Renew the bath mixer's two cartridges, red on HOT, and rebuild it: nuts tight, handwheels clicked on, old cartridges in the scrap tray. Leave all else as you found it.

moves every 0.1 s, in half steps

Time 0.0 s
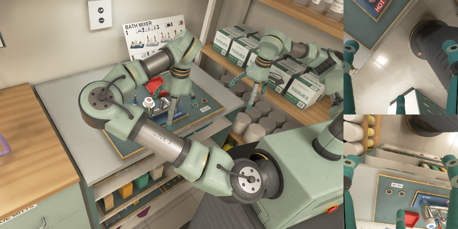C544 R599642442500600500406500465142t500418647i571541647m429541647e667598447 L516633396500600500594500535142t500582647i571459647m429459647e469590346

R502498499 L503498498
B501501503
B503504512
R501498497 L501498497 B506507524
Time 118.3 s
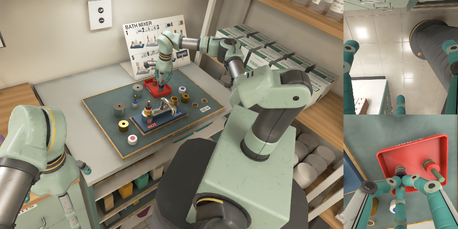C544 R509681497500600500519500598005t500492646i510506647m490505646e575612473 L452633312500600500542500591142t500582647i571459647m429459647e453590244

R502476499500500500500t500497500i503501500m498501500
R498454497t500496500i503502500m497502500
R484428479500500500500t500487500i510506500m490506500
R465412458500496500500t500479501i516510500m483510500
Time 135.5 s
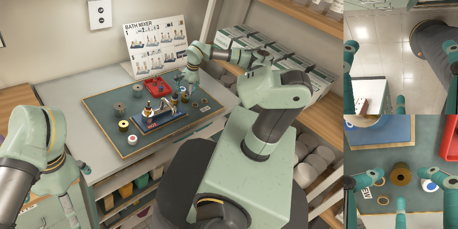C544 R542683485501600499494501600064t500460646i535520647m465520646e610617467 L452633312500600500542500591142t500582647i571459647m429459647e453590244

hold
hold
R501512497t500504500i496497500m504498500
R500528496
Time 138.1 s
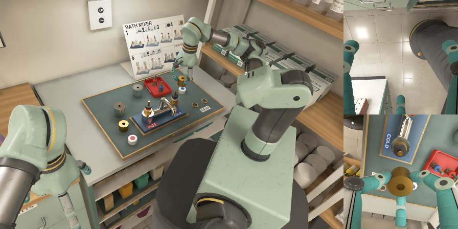C544 R529651468500600501455499589036t500474646i522513646m477513646e599607470 L452633312500600500542500591142t500582647i571459647m429459647e453590244

R464552444499464498500
R483570470
R495556487498490501500
hold
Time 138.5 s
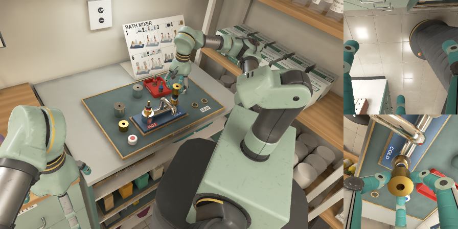C544 R525658461501600500442500582036t500474646i522513646m477513646e594608471 L452633312500600500542500591142t500582647i571459647m429459647e453590244

hold
hold
hold
hold
hold
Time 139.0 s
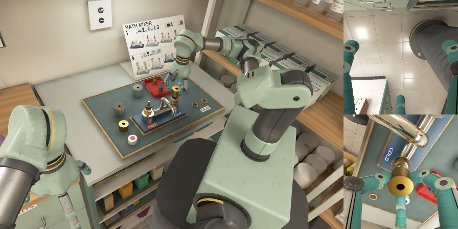C544 R525661461500600500441500581036t500474646i522513646m477513646e594609471 L452633312500600500542500591142t500582647i571459647m429459647e453590244

R500498500
hold
R500502500
R499506498
R501510497
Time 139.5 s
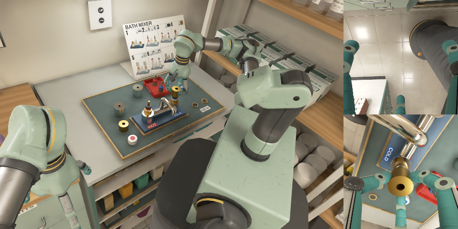C544 R525662461500600500441500581036t500474646i522513646m477513646e594609471 L452633312500600500542500591142t500582647i571459647m429459647e453590244

R501512497
R501512497
R502512499i481489491m519488490
R502512499
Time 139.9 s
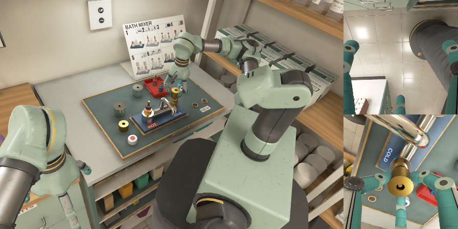C544 R525664461500600500441500581036t500474646i522513646m477513646e594609471 L452633312500600500542500591142t500582647i571459647m429459647e453590244

R502512499
R501512497
R503512496
R503512496
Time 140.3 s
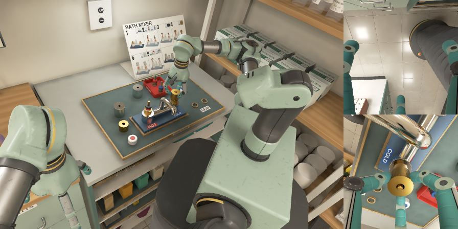C544 R525666461500600500441500581036t500474646i522513646m477513646e594610471 L452633312500600500542500591142t500582647i571459647m429459647e453590244

R501512497
R502512499
R502510499
R502506499
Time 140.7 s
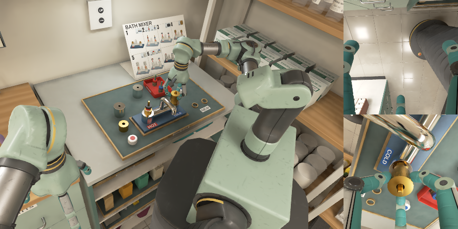C544 R525669461500600500441500581036t500474646i522513646m477513646e595611471 L452633312500600500542500591142t500582647i571459647m429459647e453590244

hold
hold
hold
R502500499500488500500
R502502499500474500500
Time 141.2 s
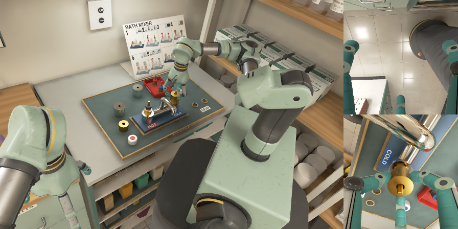C544 R525669461500600500441500580036t500474646i522513646m477513646e595611471 L452633312500600500542500591142t500582647i571459647m429459647e453590244

R502502499500446500500
R503502498500436500500
R503500498500482500500
R502500499500548500500i485485491m521493491
